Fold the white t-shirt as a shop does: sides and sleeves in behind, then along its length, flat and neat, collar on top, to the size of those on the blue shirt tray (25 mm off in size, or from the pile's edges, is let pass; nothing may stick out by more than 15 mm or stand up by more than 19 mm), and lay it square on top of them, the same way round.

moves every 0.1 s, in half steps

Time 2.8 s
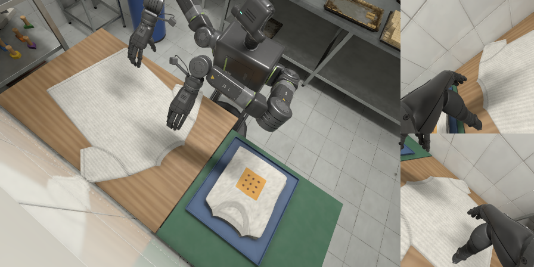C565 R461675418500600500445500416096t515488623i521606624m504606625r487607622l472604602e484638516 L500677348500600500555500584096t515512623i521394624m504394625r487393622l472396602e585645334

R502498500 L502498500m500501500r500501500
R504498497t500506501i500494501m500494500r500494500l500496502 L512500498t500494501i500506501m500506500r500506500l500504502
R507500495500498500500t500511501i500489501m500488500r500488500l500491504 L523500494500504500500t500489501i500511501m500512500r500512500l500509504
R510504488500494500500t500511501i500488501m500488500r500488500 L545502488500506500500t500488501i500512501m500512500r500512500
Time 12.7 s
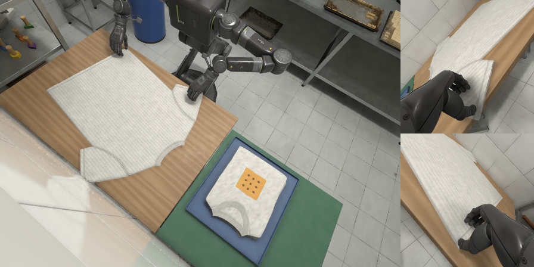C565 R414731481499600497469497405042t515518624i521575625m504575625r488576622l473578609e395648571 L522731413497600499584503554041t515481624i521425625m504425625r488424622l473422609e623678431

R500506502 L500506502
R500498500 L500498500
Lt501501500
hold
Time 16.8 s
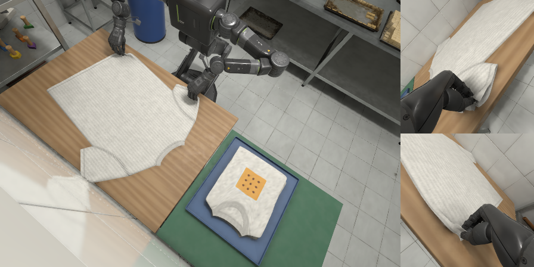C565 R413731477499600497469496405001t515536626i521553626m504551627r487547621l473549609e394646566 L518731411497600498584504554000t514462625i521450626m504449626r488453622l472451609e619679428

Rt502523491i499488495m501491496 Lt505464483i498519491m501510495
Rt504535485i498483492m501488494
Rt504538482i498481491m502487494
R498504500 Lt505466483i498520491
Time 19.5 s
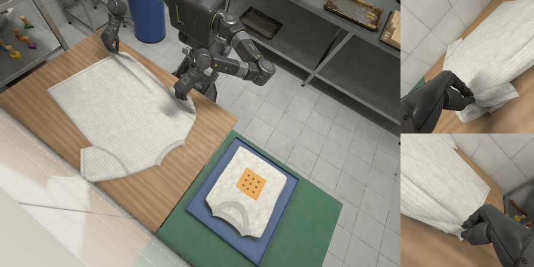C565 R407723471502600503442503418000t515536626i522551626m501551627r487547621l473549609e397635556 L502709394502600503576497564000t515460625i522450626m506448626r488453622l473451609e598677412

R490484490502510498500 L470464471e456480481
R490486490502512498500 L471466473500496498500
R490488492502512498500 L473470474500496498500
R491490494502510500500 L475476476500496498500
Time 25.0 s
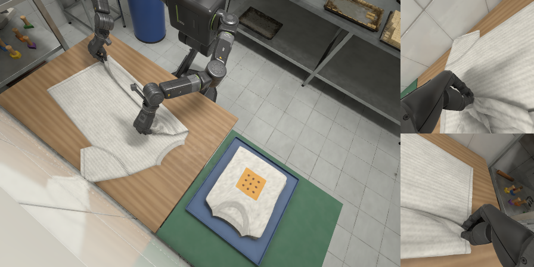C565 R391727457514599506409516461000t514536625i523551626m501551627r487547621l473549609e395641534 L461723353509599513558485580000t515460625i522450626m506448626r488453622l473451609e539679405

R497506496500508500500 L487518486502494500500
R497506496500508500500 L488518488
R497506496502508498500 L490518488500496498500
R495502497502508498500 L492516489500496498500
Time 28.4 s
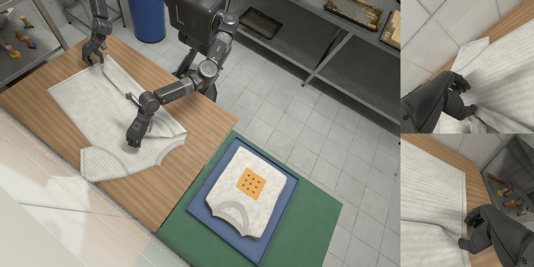C565 R382729453504600501406504466040t515519624i521574625m504574625r487575622l472576610e394645532 L452729342499600499555502584039t515480624i521426626m504426625r488425622l472423609e531683408

R483490493497494507500 L488490488489500506500
R484490491497494505500 L488488488489500508500e492494503
R484486491498494502500 L490484488489500508500
R486482492500494502500 L492480487491500506500
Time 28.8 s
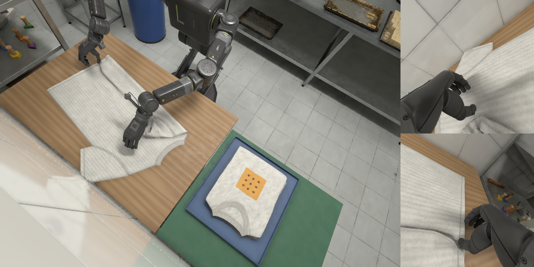C565 R378727451501600500407501462040t515519624i521574625m504574625r487575622l472576610e394645532 L448726338494599491555511583039t515480624i521426626m504426625r488425622l472423609e530682409

R486472492500494502500 L490474490493500505500
R486464490500494500500 L490466492493500505500
R486454490498494500500 L492456491493500505500
R488450492500494500500 L492452491493500505500
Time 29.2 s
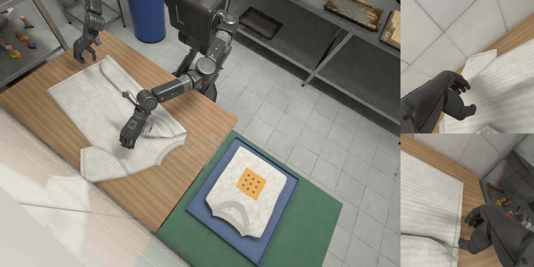C565 R375720449500600500409500458040t515519624i521574625m504574625r487575622l472576610e394643533 L446720336491599486554517582039t515480624i521426626m504426625r488425622l472423609e528680409

R490450492500494500500 L493452493
R493458493500496500500 L495460495496500503500
R495466495500496500500 L497466496496498503500
R497474496 L500476498
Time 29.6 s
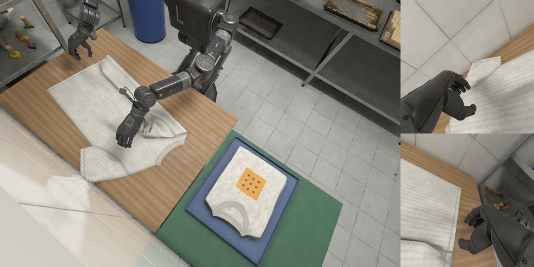C565 R373713447501600500410501455040t515519624i521574625m504574625r487575622l472576610e395640535 L444713335489598484553520582039t515480624i521426626m504426625r488425622l472423609e526676410

R500484498 L502486502498500500500
hold
hold
L502498502
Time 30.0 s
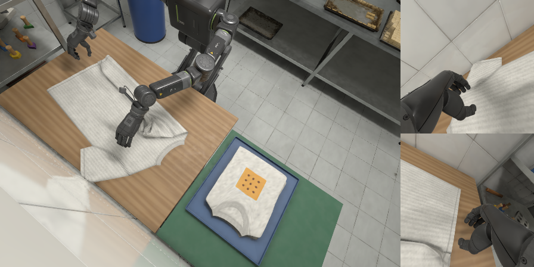C565 R373712447501600500411501455040t515519624i521574625m504574625r487575622l472576610e395640535 L444712334489598483554520582039t515480624i521426626m504426625r488425622l472423609e526676410

hold
hold
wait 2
R504496501 L505496503
hold
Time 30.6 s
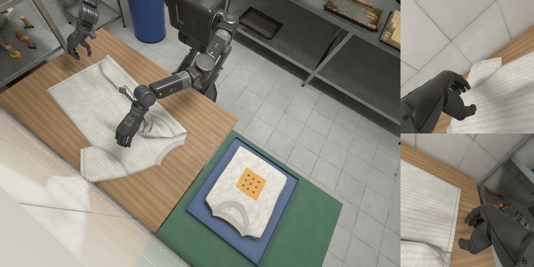C565 R373712447501600500411501455040t515519624i521574625m504574625r487575622l472576610e395640535 L444712335489598483554520582039t515480624i521426626m504426625r488425622l472423609e526676410

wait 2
Li500499500
Lt515495500i500490500m500495501r500499500
Lt541473493i502467496m500479503r499487502l499496500
Lt551452477i504447484m500445495r497463498l495485497
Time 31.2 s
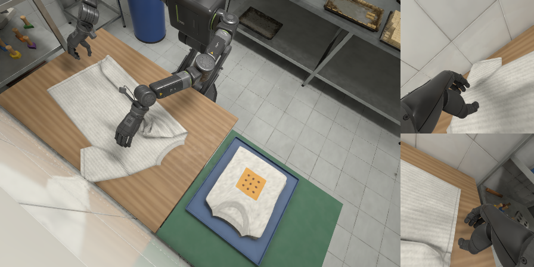C565 R373712447501600500411501455040t515519624i521574625m504574625r487575622l472576610e395640535 L444712335489598483554520582042t533474625i522413626m504419627r487422622l472422609e526676410

Lt536438461i505448476m500432480r496447487l492471490
Lt498437455i504464476m501448476r496448476l490464481
Lt486459470i502484486m501476482r498467479l493471481
Lt487481485i501493493m500491491
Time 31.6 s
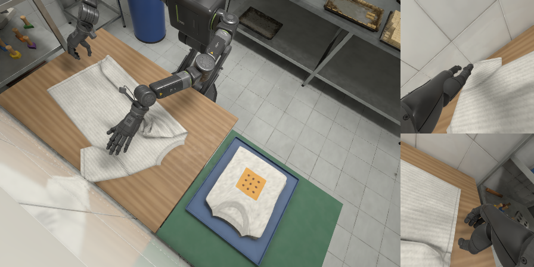C565 R373712447501600500411501455040t515519624i521574625m504574625r487575622l472576610e395640535 L444712335489598483554520582030t562400577i527359600m504350606r483360603l461384592e526676410

Lt494496498r500495495l499493493
L505498503t498499500
R504498501498498502500 L510498512m500499498
R507496503 L519498525500502500500
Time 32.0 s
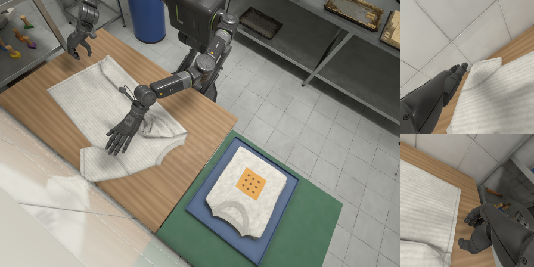C565 R373712447500600500411500455040t515519624i521574625m504574625r487575622l472576610e395640535 L445712335489598483554520582029t556396574i527357597m504346602r483355598l460377586e528676409

R509496505497496505500 L531498539500504500500t501500500m500498498
R511494506495494507500 L540498554m500499498e583504473
R514494508494490509500 L548502567500506502500m500498498e593504475
R516494509494490509500 L552502576500506500500
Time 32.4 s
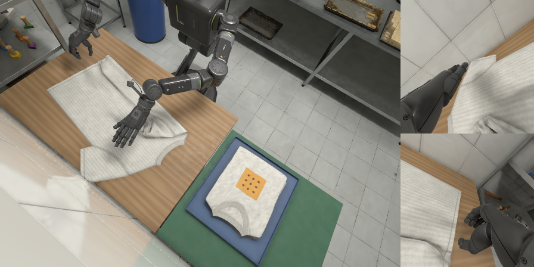C565 R375711448496600497413495451040t515519624i521574625m504574625r487575622l472576610e395640538 L451712345488598483556521580030t557396574i527357597m504346602r483355598l460377586e544677404

R516494511494490509500 L557502581500508500500t499500500m500501500
R519496513494490509500 L557504583502508500500m500501500
R519498513494488511500 L557504579502508500500t499500500m500501500
R519498513492488512500 L554504578502508500500e571502502
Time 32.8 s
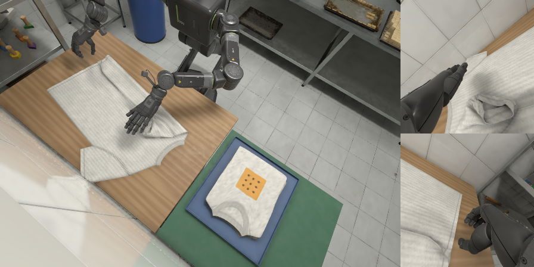C565 R378711450490599492417487446040t515519624i521574625m504574625r487575622l472576610e394640542 L462713360487598483560522577029t556396574i527357597m504347602r483355598l460377586e561679403

R519498513492488510500 L552506574502508500500e563500503
R519496513492490510500 L549508571502508500500e558500506
R521498515494488509500 L546508567502508500500
R521498515494488511500 L546508565500508500500
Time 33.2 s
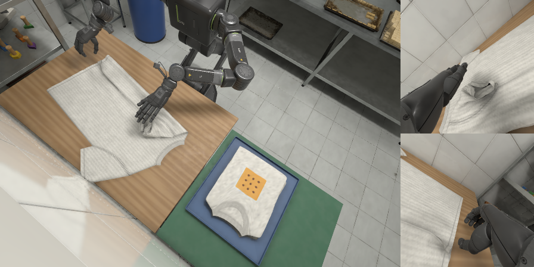C565 R380711451485598486422479441040t515519624i521574625m504574625r487575622l472576610e393641547 L470714373486598484563522575029t556396574i527357597m504347602r483355598l460377586e574679404

R521500515494488511500 L543510561500508500500
R521498515492490510500 L541510558500508500500
R521498515492490510500 L540510554502508498500
R521498517494490509500 L540512552502508498500
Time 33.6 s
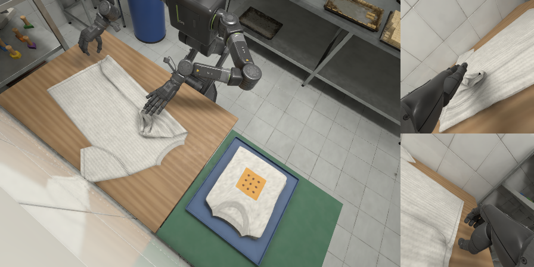C565 R385711454479595479429470436040t515519624i521574625m504574625r487575622l472576610e392644552 L479717385485598484567522571029t556396574i527357597m504347602r483355598l460377586e583681406

R521500517495490509500 L537514550
R524502518495494505500 L537518548500504500500e537502512
R526512520 L536524544e535504512
R526520522 L538532542e535508514
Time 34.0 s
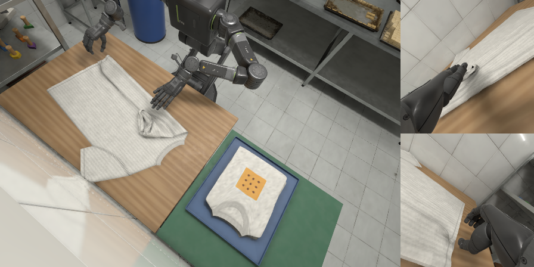C565 R389712457476594475433465434040t515519624i521574625m504574625r487575622l472576610e392647556 L487720395485598485569522569029t556396574i527357597m504347602r483355598l460377586e590681408

R526526520 L535540536
R523530516 L528542530
R514532512 L517542517
R507532507 L508542509
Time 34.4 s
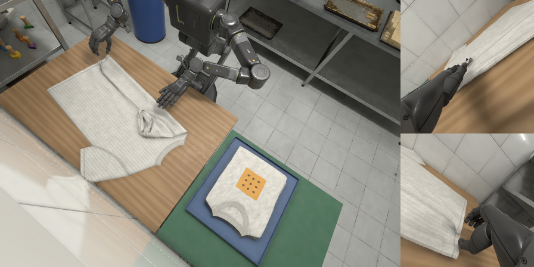C565 R393718460476594475433465434040t515519624i521574625m504574625r487575622l472576610e391649555 L492729400485598485570522569029t556396574i527357597m504347602r483355598l460377586e595685411

R500532502 L502540502
R500532500 L498538498
R498530498 L495534495
R497526496 L493528493
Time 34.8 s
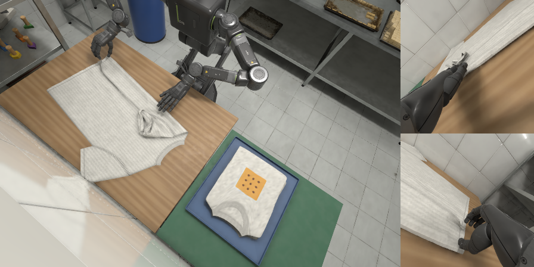C565 R393723460476594475433466434040t515519624i521574625m504574625r487575622l472576610e390652552 L492736400485598485569521569029t556396574i527357597m504347602r483355598l460377586e595688411

R495518497 L493520493
R497512496 L493514493
R498506498 L497508496
hold
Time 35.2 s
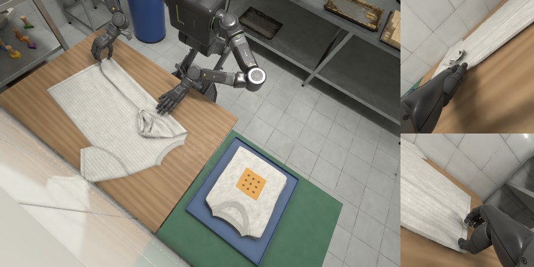C565 R392727459476594475433466434040t515519624i521574625m504574625r487575622l472576610e389653551 L490740399485598485570521569029t556396574i527357597m504347602r483355598l460377586e593690411

hold
hold
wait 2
L498496500
hold
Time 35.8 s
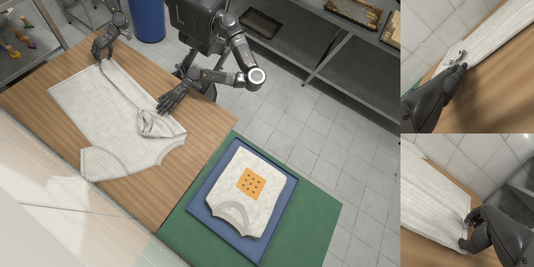C565 R392728459476594475433466434040t515519624i521574625m504574625r487575622l472576610e389653551 L490740398485598485570521569029t556396574i527357597m504347602r483355598l460377586e593690411

hold
hold
R500496500 L498498498
R498498498 L495498495
R495498495 L490498490
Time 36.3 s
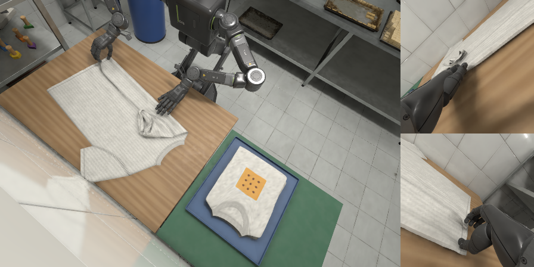C565 R391727459476594475433466434040t515519624i521574625m504574625r487575622l472576610e389653551 L489740398485598485569521569029t556396574i527357597m504347602r483355598l460377586e592690410

R495498495 L485498486
R493498493 L483498483e482494491
R490498492500500502500 L480498479
R488498488 L478498478
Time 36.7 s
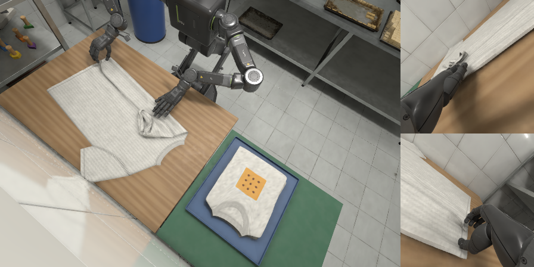C565 R390728458476594476433465434040t515519624i521574625m504574625r487575622l472576610e389653549 L486740394485598485569521569029t556396574i527357597m504347602r483355598l460377586e589690409

R488496488 L476498478
R488498488 L475498476
R488498488 L473498476
R488498488 L473498474
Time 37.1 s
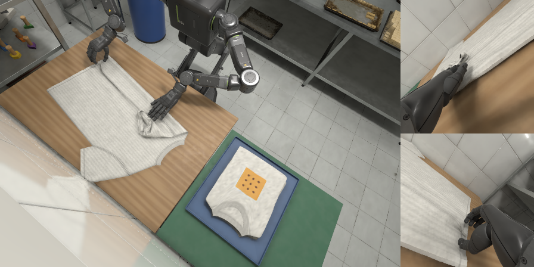C565 R387728455475594476433465434040t515519624i521574625m504574625r487575622l472576610e389653548 L480740389485598485570521569029t556396574i527357597m504347602r483355598l460377586e584690407

R488498488 L473496474
R490498490 L473496474
R490498490 L473496476500500500500
R488498488502500500500 L473498476
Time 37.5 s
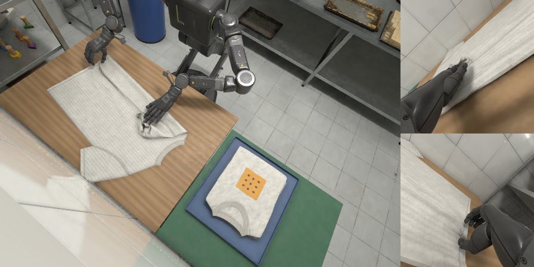C565 R385728452475594476433465434040t515519624i521574625m504574625r487575622l472576610e389652546 L475740384485598485570521569029t556396574i527357597m504347602r483355598l460377586e579691406

R488498488 L473498476
R488498488 L473498474e473496495
R488498488 L473498474e471494495
R488498488 L473498476e471496495
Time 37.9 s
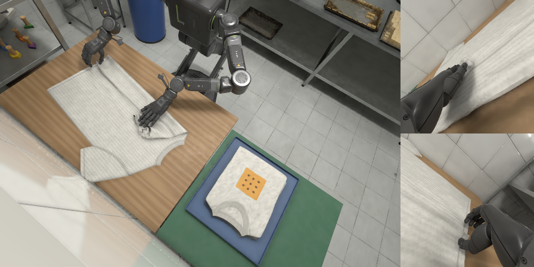C565 R382728450475594477433466434040t515519624i521574625m504574625r487575622l472576610e390652544 L469740379485598485570521569029t556396574i527357597m504347602r483355598l460377586e573690405

R488500488 L473500476e471500495
R488498488 L473498476
R488498488 L473498474
R488496488 L473498476
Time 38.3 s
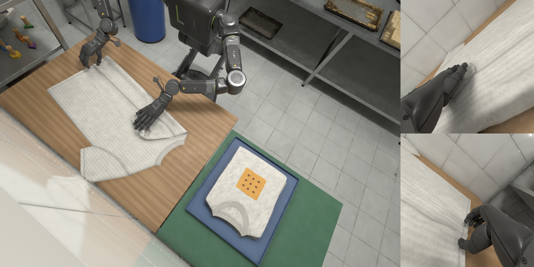C565 R379728447476594477433466434040t515519624i521574625m504574625r487575622l472576610e390652542 L464740374486598485570521569029t556396574i527357597m504347602r483355598l460377586e568690404

R488498488 L473498474
R487498486 L473498476
R487498486 L473498474
R487498486 L473498476
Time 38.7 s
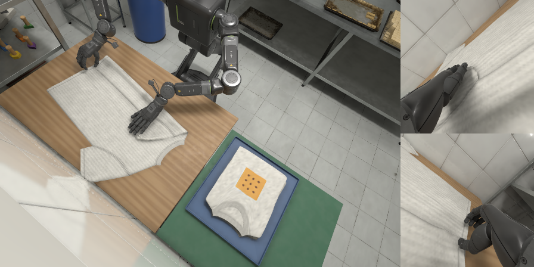C565 R376728444475594477433466434040t515519624i521574625m504574625r487575622l472576610e390652540 L458741369485598486570520569029t556396574i527357597m504347602r483355598l460377586e562690404

R488496488 L473496476
R488498488 L476498478
R490496488 L476498480
R490498490 L480498481
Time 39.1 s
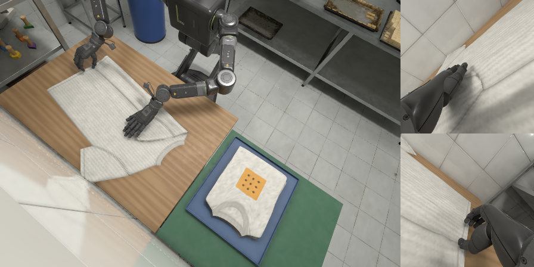C565 R374728442476594477433466434040t515519624i521574625m504574625r487575622l472576610e390652538 L453741365486598486570520569029t556396574i527357597m504347602r483355598l460377586e555691404

R493498493 L483498485e476494502
R495498495 L488498490
R497496496 L493496493
L497498496
